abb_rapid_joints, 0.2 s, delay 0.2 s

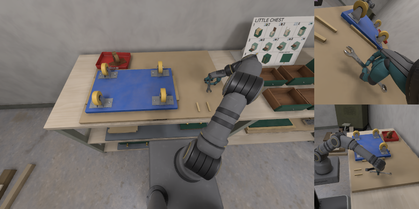R joints 33 46 -9 68 46 89 -123, 484 -192 52, 3 11 -99, 31 94 12, 2, tips 15 29 90, 15 51 92, 6 37 53. Torso joints 415. Base. Camera 9 154 593, 54 -3 -84, -5 -100 0
MoveAbsJ [33.4,45.6,-8.6,67.6,45.8,89.1,-122.6], vmax, fine, tool0;
g_MoveTo 2.5;
Set_thumb [14.8,29.0,90.2];
Set_index [15.3,50.7,91.7];
Set_middle [5.6,37.4,53.3];
Set_torso [414.5];
Set_base [0.0,0.0,0.0];

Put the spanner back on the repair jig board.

MoveAbsJ [37.5,55.9,-8.4,54.5,45.5,92.7,-122.9], vmax, fine, tool0;
g_MoveTo 0.0;
Set_thumb [14.8,32.2,88.5];
Set_index [15.5,45.7,89.7];
Set_middle [5.6,37.4,53.2];
Set_base [0.2,-0.2,0.0];
